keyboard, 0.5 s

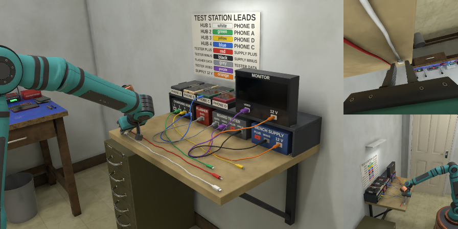R -238 513 1312, -45 64 63, -82 0 -58, 24. Camera 535, -2 33 94, 100 7 0

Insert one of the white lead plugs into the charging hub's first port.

> f2 x24
